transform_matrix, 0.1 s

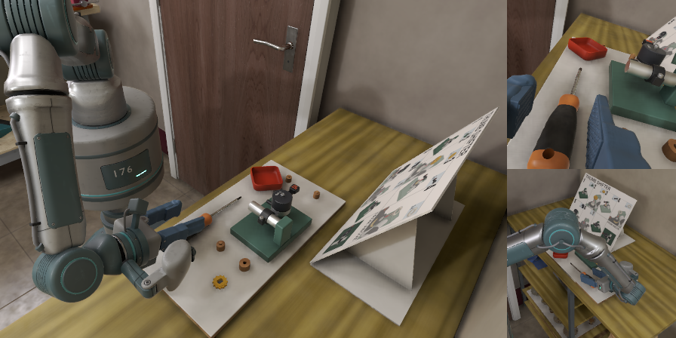R 567 -27 64, -10 94 -32, 99 11 0, 52. Base. Camera 978 -271 585, -56 54 -62, 66 75 5
matrix: -0.037 0.994 -0.100 0.567 0.315 0.107 0.943 -0.027 0.948 0.003 -0.317 0.064; gripper: 0.052
base: 0.000 0.000 0.000

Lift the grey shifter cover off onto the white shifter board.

matrix: -0.053 0.994 -0.093 0.582 0.488 0.107 0.867 -0.001 0.871 0.001 -0.490 0.093
